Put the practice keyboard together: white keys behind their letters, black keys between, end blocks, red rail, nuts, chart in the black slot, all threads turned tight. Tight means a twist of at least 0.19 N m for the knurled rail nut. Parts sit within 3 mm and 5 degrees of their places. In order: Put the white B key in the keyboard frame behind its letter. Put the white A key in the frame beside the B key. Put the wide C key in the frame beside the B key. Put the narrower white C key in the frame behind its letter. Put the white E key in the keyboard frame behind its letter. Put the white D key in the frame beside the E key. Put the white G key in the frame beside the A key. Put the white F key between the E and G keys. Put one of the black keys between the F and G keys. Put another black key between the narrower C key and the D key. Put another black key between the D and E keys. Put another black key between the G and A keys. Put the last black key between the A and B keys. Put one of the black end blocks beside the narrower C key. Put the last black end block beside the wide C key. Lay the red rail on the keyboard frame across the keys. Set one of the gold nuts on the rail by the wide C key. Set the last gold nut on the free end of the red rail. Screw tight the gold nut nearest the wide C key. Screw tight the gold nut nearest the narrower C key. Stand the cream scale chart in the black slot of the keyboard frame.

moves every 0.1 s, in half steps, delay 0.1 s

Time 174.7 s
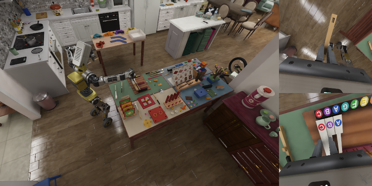C553 R479840561500600500591500541023e450757501 L334783609500600500577500437011e263739610

hold
hold
hold
hold
R500488500
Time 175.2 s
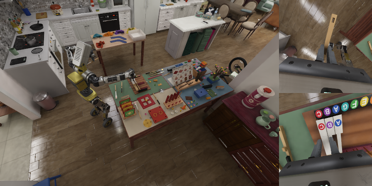C553 R479840561500600500591500541026e450757501 L334783609500600500577500437011e263739610

R500472500
R501448497500502500500
R501432490500508500500
R506430471500524500500
